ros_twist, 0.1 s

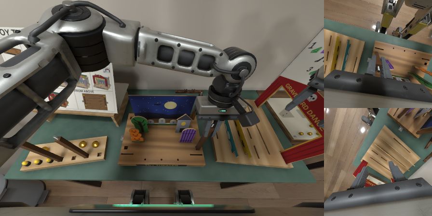R 288 -366 282, -1 1 -100, 71 71 0, 60. L 286 -148 185, -25 0 -97, 0 100 -1, 13. Base. Head 0 52. Camera 115 0 528, 61 0 -79, 0 -100 0

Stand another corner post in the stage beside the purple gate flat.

right_twist: {linear: {x: 0.000, y: 0.000, z: 0.000}, angular: {x: 0.00, y: 0.00, z: 0.00}}
right_gripper: {position: 0.060}
left_twist: {linear: {x: 0.000, y: 0.002, z: -0.023}, angular: {x: 0.00, y: 0.00, z: 0.00}}
left_gripper: {position: 0.000}
cmd_vel: {linear: {x: 0.000, y: 0.000}, angular: {z: 0.00}}
head: {pan: 0.00, tilt: 0.00}
